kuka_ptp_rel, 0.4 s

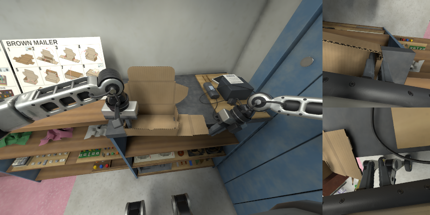R joints 90 79 -116 114 -72 48 -153, 353 -262 804, 5 50 -87, -8 -86 -50, 11. L joints 72 32 -80 108 -104 95 -114, 398 92 852, 0 0 -100, 14 99 0, 9. Torso joints 361. Base. Camera 119 -11 1235, 69 -9 -72, -13 -99 0

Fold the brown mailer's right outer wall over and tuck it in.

R: PTP_REL {A1 6.08, A2 0.14, A3 4.22, A4 5.77, A5 -4.78, A6 9.60, A7 12.03}
R: GRIP(20.5)
L: GRIP(0.0)
